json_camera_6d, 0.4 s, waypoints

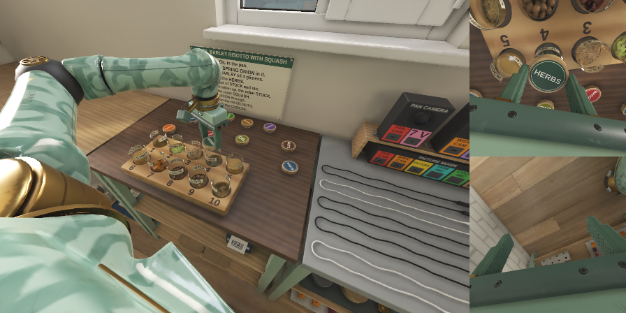R 422 778 45, 1 71 71, -77 -44 46, 110. L -74 -51 550, 1 70 71, -70 -50 51, 54. Base. Head 40 45. Camera 1310, 0 -71 -71
{"right": {"position": [0.422, 0.778, 0.045], "rotation": [-0.636, 0.549, -0.542, -0.772, -0.444, 0.456], "gripper": 0.110}, "left": {"position": [-0.074, -0.051, 0.550], "rotation": [-0.714, 0.500, -0.490, -0.700, -0.505, 0.505], "gripper": 0.054}, "base": [0.000, 0.000, 0.000], "head": [0.699, 0.787]}

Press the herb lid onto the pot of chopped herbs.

{"right": {"position": [0.422, 0.778, 0.045], "rotation": [-0.636, 0.549, -0.542, -0.772, -0.444, 0.456], "gripper": 0.110}, "left": {"position": [-0.074, -0.051, 0.550], "rotation": [-0.714, 0.500, -0.490, -0.700, -0.505, 0.505], "gripper": 0.040}, "base": [0.000, 0.000, 0.000], "head": [0.698, 0.787]}
